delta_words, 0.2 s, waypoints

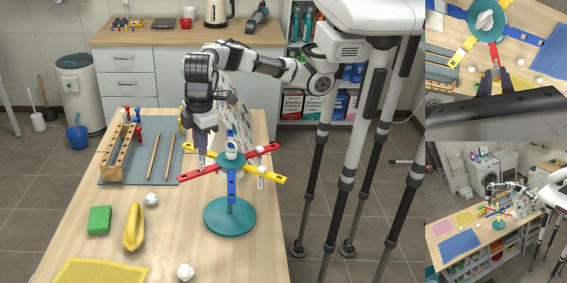R -37 572 804, -1 100 0, 48 0 -88, 19. Base. Camera 1741, 0 57 82, 100 1 0

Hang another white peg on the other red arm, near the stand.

R down 15 tipaway 0 close 19 B500500500
